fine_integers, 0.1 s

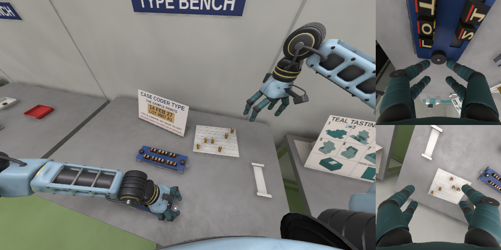R 422 -336 314, 0 0 -100, -10 100 0, 87, tips 19 -52 131, 19 51 131, -19 52 131, -19 -52 131. L 237 22 48, -13 -44 -89, 96 -28 0, 29, tips 18 22 131, 19 -23 131, -19 -24 131, -19 23 131. Base. Camera 132 -14 621, 66 -11 -74, -17 -99 0
42232,-33648,31443,-1531,31362,5,8706,1870,-5189,13095,1857,5137,13131,-1857,5182,13147,-1857,-5173,13144,23659,2223,4829,22481,16814,-5412,2914,1841,2240,13072,1857,-2294,13075,-1857,-2371,13116,-1857,2312,13095,0,0,0

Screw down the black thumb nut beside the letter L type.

42152,-33639,31472,-1530,31355,-7,8743,1869,-5187,13086,1857,5216,13120,-1857,5194,13131,-1857,-5217,13131,24037,2616,4845,20759,18546,-5002,3024,1835,2272,13077,1857,-2248,13086,-1857,-2379,13111,-1857,2320,13090,10,6,-1
